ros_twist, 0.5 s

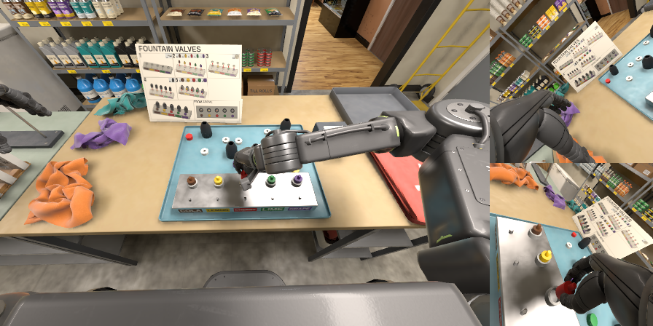R 404 -8 104, 0 0 -100, 83 56 0, 17, tips 13 25 104, 20 54 105, 5 55 104, -9 35 47, -18 35 43. L 382 402 307, 0 0 -100, -100 0 0, 81, tips 13 10 103, 18 -89 104, 3 -89 105, -11 -90 102, -24 -88 86. Base. Head -1 53. Camera 127 -1 526, 60 -2 -80, -2 -100 0

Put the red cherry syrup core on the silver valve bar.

right_twist: {linear: {x: -0.005, y: 0.002, z: -0.026}, angular: {x: 0.00, y: 0.00, z: 0.00}}
right_gripper: {position: 0.003}
right_thumb: {thumb_x: 0.000, thumb_y: 0.000, thumb_z: 0.000}
right_index: {index_x: 0.000, index_y: 0.000, index_z: 0.000}
right_middle: {middle_x: 0.000, middle_y: 0.000, middle_z: 0.000}
right_ring: {ring_x: 0.000, ring_y: 0.000, ring_z: 0.000}
right_little: {little_x: 0.000, little_y: 0.000, little_z: 0.000}
left_twist: {linear: {x: 0.000, y: 0.000, z: 0.000}, angular: {x: 0.00, y: 0.00, z: 0.00}}
left_gripper: {position: 0.081}
left_thumb: {thumb_x: 0.000, thumb_y: 0.000, thumb_z: 0.000}
left_index: {index_x: 0.000, index_y: 0.000, index_z: 0.000}
left_middle: {middle_x: 0.000, middle_y: 0.000, middle_z: 0.000}
left_ring: {ring_x: 0.000, ring_y: 0.000, ring_z: 0.000}
left_little: {little_x: 0.000, little_y: 0.000, little_z: 0.000}
cmd_vel: {linear: {x: 0.000, y: 0.000}, angular: {z: 0.000}}
head: {pan: 0.00, tilt: 0.00}
